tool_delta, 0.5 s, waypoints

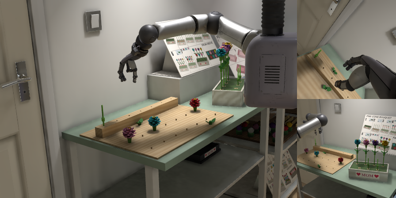R -93 332 1468, 0 100 -1, -80 1 60, 42, tips 12 12 105, 20 67 106, 5 66 105, -8 34 55. Base. Camera 1311, -1 27 96, 100 5 0

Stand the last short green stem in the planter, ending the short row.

R600553544499500502499t500500500m500500500r500500500 B500500500
